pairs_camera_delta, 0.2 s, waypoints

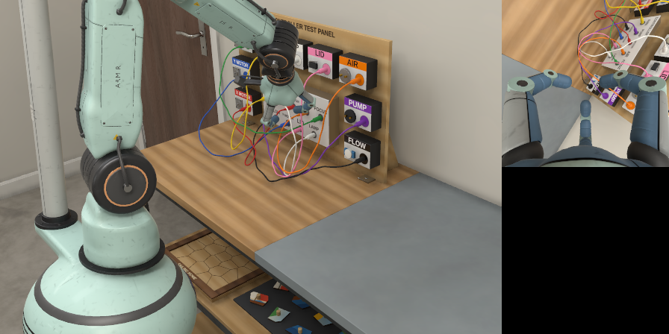R 76 -130 1412, 9 42 90, 60 -74 29, 45, tips 0 -30 133, 27 15 133, -26 15 132. Base. Camera 828, -7 -89 -45

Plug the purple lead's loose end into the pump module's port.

done
